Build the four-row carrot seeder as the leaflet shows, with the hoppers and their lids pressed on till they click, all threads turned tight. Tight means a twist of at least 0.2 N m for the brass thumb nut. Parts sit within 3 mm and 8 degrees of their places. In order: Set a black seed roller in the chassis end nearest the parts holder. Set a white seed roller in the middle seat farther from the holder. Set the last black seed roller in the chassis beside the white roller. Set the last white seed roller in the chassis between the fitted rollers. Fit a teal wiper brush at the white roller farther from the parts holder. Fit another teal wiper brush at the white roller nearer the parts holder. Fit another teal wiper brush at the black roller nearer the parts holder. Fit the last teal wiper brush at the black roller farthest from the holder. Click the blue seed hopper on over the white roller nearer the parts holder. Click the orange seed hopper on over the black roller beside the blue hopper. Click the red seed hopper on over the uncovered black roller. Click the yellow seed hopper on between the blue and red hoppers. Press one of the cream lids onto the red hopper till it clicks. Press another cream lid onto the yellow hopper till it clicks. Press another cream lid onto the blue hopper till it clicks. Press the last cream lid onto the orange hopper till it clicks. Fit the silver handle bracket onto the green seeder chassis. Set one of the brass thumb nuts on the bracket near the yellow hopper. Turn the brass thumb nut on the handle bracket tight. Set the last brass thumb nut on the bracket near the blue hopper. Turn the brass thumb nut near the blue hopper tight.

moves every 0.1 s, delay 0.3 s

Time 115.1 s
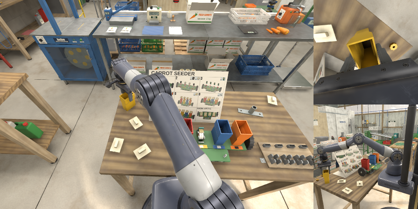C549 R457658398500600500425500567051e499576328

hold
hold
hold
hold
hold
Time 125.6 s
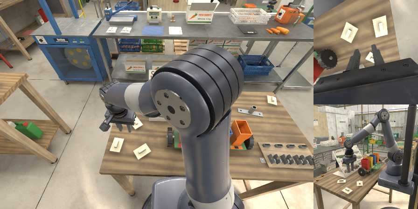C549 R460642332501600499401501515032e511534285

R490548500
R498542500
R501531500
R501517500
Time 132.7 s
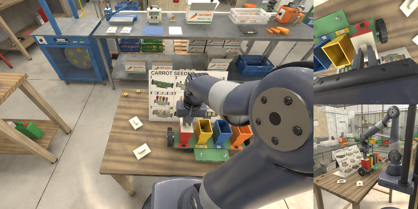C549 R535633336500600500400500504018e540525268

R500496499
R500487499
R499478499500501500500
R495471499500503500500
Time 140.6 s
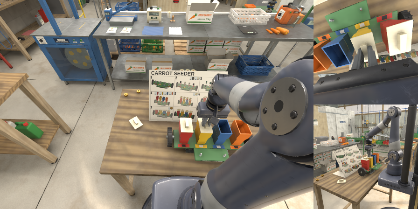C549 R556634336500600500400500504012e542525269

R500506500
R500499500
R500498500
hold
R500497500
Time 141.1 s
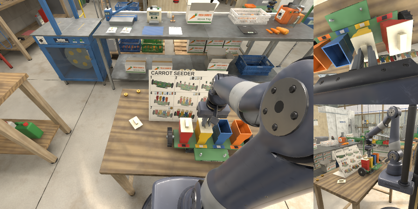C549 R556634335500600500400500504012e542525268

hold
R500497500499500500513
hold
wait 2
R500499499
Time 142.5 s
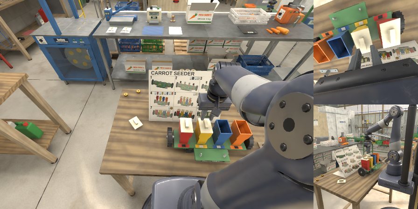C549 R552621338501600500400501501025e541525264

R463522528500491501500
R463522527500491500500
R462523524500491500500
R461523522501491501500
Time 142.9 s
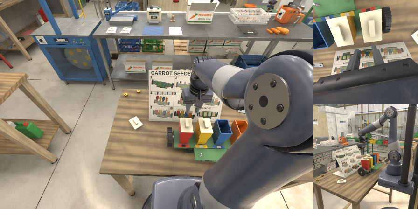C549 R537628350500600499401500487031e539527279

R459523519501490501500
R458523514501490501500
R456523510500490501500
R456522507500491501500
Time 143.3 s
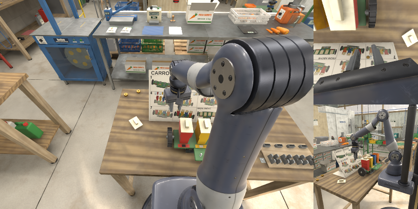C549 R519638360501600499404501473031e532532294

R455522504501491501500
R454522502501491500500
R455521500500491500500
R456521500500491501500
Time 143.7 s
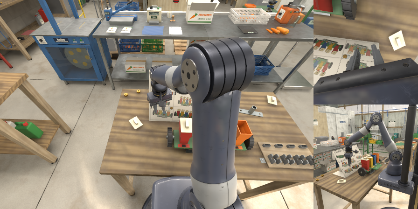C549 R499649365500600499409500459031e522538303

R458523501500491501500
R463525501501492501500
R476524500501495501500
R490520499
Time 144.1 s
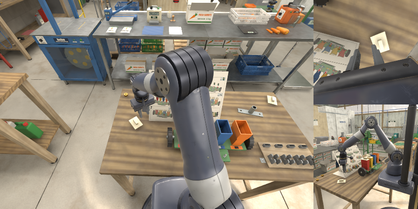C549 R479659365501600499415500447031e510547309

R499511499
hold
hold
hold
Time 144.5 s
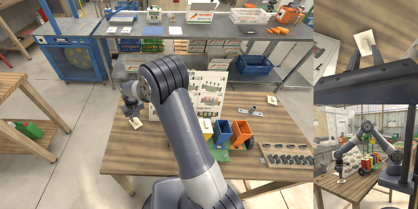C549 R470669365500600500419500442031e504552313

hold
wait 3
R501504499500499500500
R500510499
R500513499
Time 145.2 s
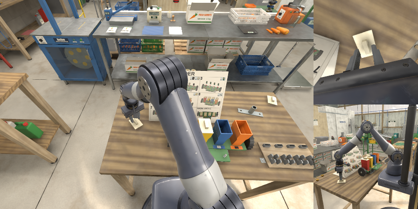C549 R470669365500600500419500442031e505552313

R500512499
R501507499
hold
hold
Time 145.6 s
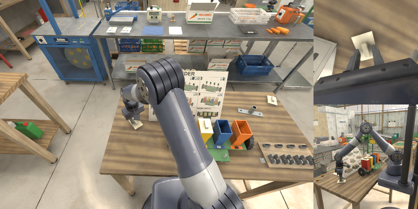C549 R470674365500600500419500441031e503555315

R501499499500500500468
hold
hold
hold
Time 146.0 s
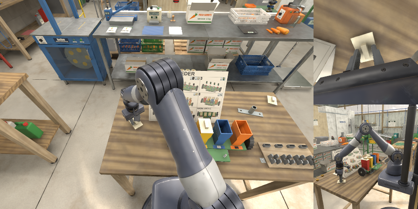C549 R470675365500600500419500441030e503555315

hold
hold
hold
hold
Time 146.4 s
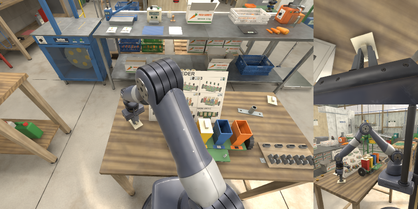C549 R470675365500600500419500441012e503555315

R500489500
R500477500
R501464499
R501452499
R502448499
R503446499
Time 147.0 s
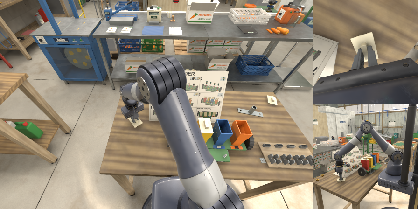C549 R470665365500600500419500441012e505551311

R509449497499501500500
R517452495500503500500
R529459491500505500500
R538467488500507500500
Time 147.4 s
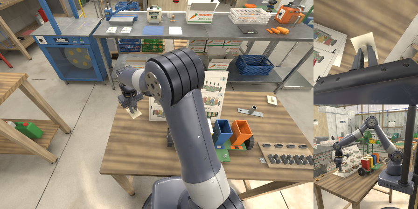C549 R472642365500600500419500441012e512542303

R545478487500508500500
R548487486499508499500
R549491485499509499500
R551493484500509500500
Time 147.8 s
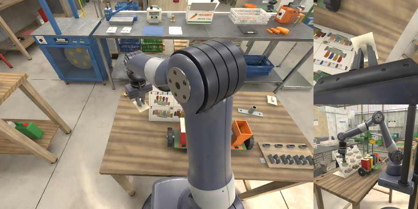C549 R487628360499600500414500450012e523533292

R552493484500509500500
R550493485500509499500
R549494486500509499500
R551494485500509500500
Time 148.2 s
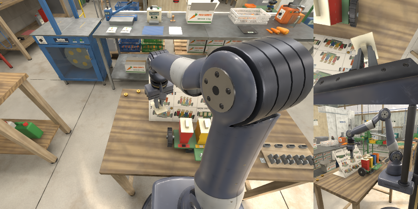C549 R509624354499600500407499462012e533528282

R550494485500509500500
R551494485500509499500
R551494486500509499500
R551493486500509500500
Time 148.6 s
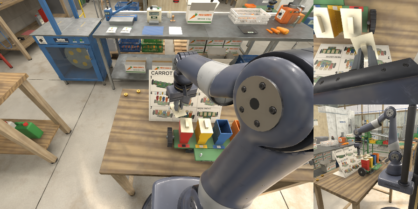C549 R531622347499600500403499475012e539525272

R550493486500509500500
R550494486499509499500
R551495486499509499500
R549498487500508499500
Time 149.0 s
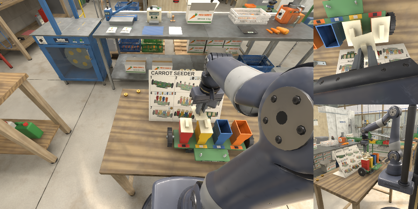C549 R553619341499600500401499489012e541525265

R540512489500507499500
R530525492500505499500
R516528496
R505523499
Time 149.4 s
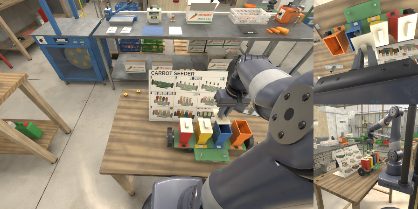C549 R573620335499600500400499502012e543525265

R501513500
hold
hold
hold
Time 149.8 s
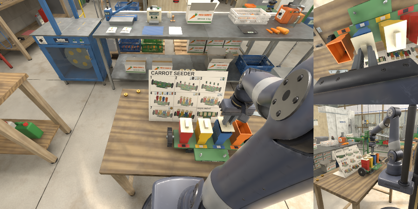C549 R578630334500600500400500503012e546525270

hold
hold
R499500501
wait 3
R501505499499501500500
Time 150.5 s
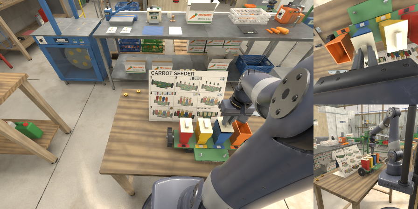C549 R577630334500600500400500503012e546525270

R501510499
R500512500
R500510500
R500510500
R500512500
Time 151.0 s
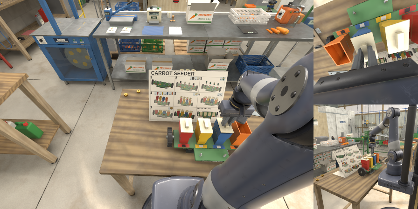C549 R578633334500600499400500504012e547526272

R500513500
hold
hold
R500505500
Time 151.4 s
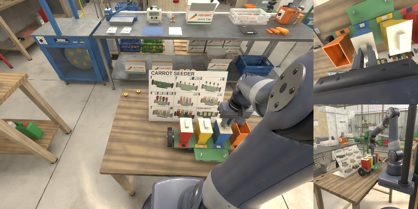C549 R578634335500600500400500504012e548526273

R500499500
R499498500
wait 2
R500498500499500500513
hold
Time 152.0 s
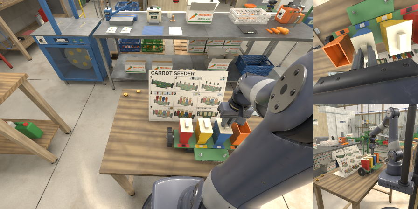C549 R577633334500600500400500504012e547526272

R500498500
R500499500
R500494500
R500484500
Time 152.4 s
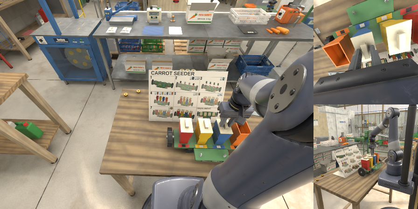C549 R578633334500600499400501504025e547526272

R500477500
R500475499
R500481499
R500491499
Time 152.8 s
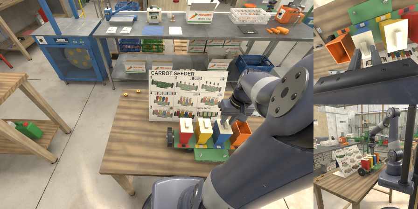C549 R577627334500600499400501504025e545525269

hold
hold
R501500500
hold
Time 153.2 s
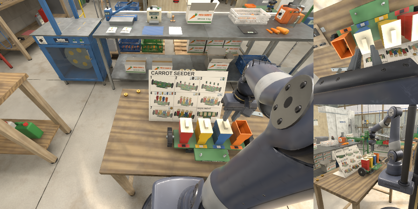C549 R577622334500600499400500504025e544525267

B500497500
R500500500 B500489500
B500478500
B500466500
B500456500
B500448500
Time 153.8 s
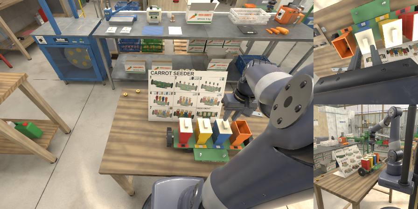C549 R578622334501600499400501504025e547525267

B500443500
B500439501
B501435501
B501436500
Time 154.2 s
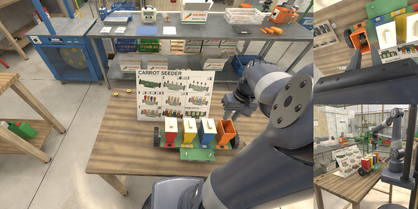C549 R578622334500600499400500504025e548525267

B500439500
B500444500
B500451500
B500458500
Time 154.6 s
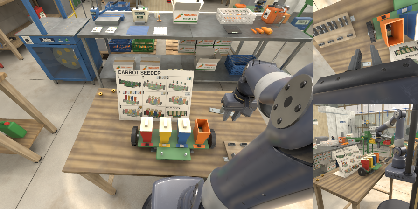C549 R577622334500600499400500504025e547525266

B500467500
B500479500
B500490500
hold
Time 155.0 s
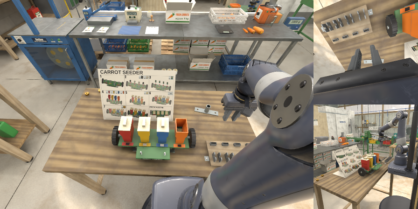C549 R577622334500600499400500504025e545525267

hold
hold
hold
R505504507501501500506
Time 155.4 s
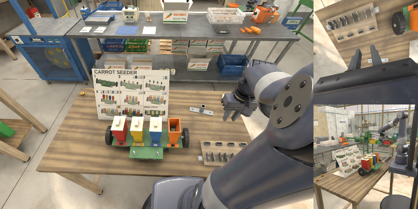C549 R577622334500600499400500504025e544525267

R510509517501502500500
R516515529501504500500
R521519538503505500500
R523521541503506500500
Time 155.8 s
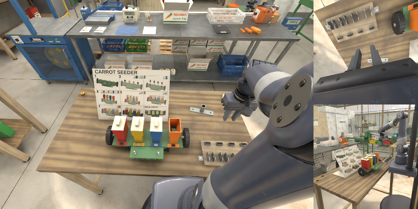C549 R579623336500600499400501505031e546525271

R523521541503506499500
R523521543504506499500
R523520542504505499500
R524521542503506499500
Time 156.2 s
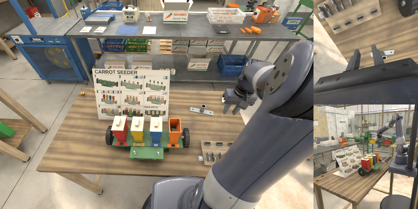C549 R588632353500600502401500513031e556531289

R524521542503506499500
R523521541504505499500
R523521541504505499500
R523520541503506499500
